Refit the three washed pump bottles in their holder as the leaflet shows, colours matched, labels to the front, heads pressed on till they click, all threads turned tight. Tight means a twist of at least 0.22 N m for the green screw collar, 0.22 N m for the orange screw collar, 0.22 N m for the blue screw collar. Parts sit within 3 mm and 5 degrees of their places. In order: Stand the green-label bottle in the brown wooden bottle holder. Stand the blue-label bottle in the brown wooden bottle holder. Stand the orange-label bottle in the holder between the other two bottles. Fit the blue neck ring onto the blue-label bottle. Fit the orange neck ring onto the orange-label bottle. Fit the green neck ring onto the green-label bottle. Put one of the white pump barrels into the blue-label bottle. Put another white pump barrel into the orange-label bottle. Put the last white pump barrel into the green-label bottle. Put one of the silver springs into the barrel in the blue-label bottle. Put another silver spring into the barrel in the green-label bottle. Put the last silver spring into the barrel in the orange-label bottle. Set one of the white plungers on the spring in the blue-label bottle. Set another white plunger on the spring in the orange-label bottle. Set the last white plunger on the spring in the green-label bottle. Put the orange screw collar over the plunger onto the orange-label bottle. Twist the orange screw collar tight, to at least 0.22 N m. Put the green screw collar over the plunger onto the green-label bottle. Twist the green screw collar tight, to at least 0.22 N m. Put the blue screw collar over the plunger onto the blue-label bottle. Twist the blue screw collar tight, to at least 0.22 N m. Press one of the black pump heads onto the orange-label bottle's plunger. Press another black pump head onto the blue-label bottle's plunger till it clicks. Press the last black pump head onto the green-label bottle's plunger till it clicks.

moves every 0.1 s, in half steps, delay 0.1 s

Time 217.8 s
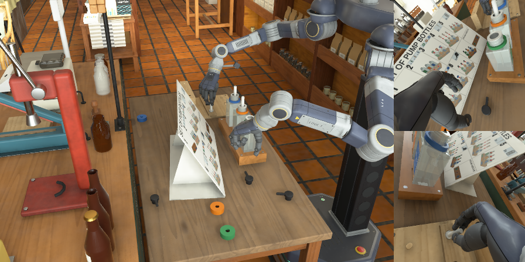C531 R515701644499600500452500412004t515536624i524554625m506556625r491540562l479539556e593635702 L540680513500600501578500438058t515489624i524417626m507417626r490460566l479461560e630653477

R503448492m500495498r499500497l500500498e492466505
R502440477i499497499l500500498e487464502
R503438450e475462493
R508440420r500501498l500501498e465458485
R512446396e454456475
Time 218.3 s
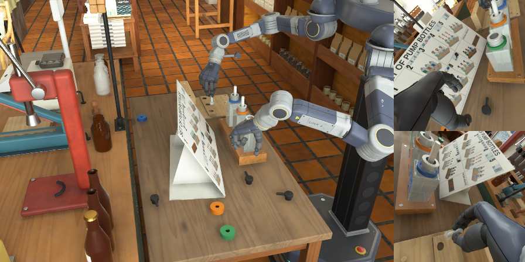C531 R516686636499600500452500412004t515536624i523554625m506556625r490540559l479539553e590626703 L540680513500600501578500438058t515489624i524417626m507417626r490460566l479461560e630653477

R517450383e445460463
R524452381r500501499l500501499e443454456
R529450383e446450451
R535450385e448456445
R543450386r500502499l500501499e451454440
